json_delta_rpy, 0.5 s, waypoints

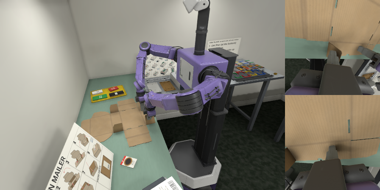R 418 -116 815, -1 14 -99, 9 -99 -14, 0. L 402 59 861, 3 -33 -94, 8 -94 33, 0. Base. Camera 554 898 1555, -12 -85 -51, -98 18 -7

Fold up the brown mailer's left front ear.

{"right": {"position": {"x": 1.0, "y": 0.7, "z": -4.6}, "rotation": {"roll": 0.2, "pitch": 0.2, "yaw": 0.0}}, "left": {"position": {"x": 2.5, "y": -41.2, "z": -40.0}, "rotation": {"roll": 9.6, "pitch": 1.1, "yaw": 0.1}}}
